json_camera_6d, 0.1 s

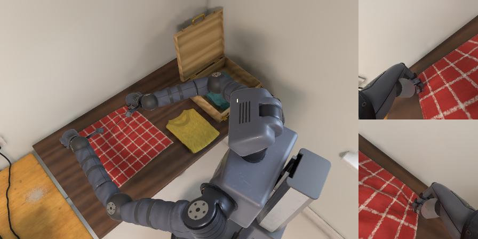R -235 -50 1543, -14 47 87, -65 -70 28, 0, tips 15 38 125, 23 50 125, 4 48 126, -12 47 122, -28 49 109. L -471 110 1422, -13 47 87, 65 71 -28, 0, tips 14 -39 126, 21 -49 125, 4 -47 126, -13 -47 121, -28 -48 110. Base. Camera 1266, 4 -57 -82
{"right": {"position": [-0.235, -0.050, 1.543], "rotation": [-0.744, 0.532, -0.404, -0.654, -0.705, 0.276], "gripper": 0.000, "thumb": [0.015, 0.038, 0.125], "index": [0.023, 0.050, 0.125], "middle": [0.004, 0.048, 0.126], "ring": [-0.012, 0.047, 0.122], "little": [-0.028, 0.049, 0.109]}, "left": {"position": [-0.471, 0.110, 1.422], "rotation": [0.746, -0.533, 0.399, 0.652, 0.706, -0.276], "gripper": 0.000, "thumb": [0.014, -0.039, 0.126], "index": [0.021, -0.049, 0.125], "middle": [0.004, -0.047, 0.126], "ring": [-0.013, -0.047, 0.121], "little": [-0.028, -0.048, 0.110]}, "base": [0.000, 0.000, 0.000]}

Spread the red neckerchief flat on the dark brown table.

{"right": {"position": [-0.237, -0.049, 1.547], "rotation": [-0.745, 0.533, -0.401, -0.653, -0.704, 0.278], "gripper": 0.000, "thumb": [0.021, 0.079, 0.102], "index": [0.018, 0.027, 0.114], "middle": [0.005, 0.036, 0.119], "ring": [-0.012, 0.047, 0.121], "little": [-0.028, 0.050, 0.109]}, "left": {"position": [-0.473, 0.113, 1.426], "rotation": [0.746, -0.532, 0.401, 0.653, 0.705, -0.278], "gripper": 0.000, "thumb": [0.016, -0.058, 0.118], "index": [0.020, -0.041, 0.122], "middle": [0.004, -0.042, 0.123], "ring": [-0.013, -0.048, 0.122], "little": [-0.028, -0.048, 0.110]}, "base": [0.000, 0.000, 0.000]}
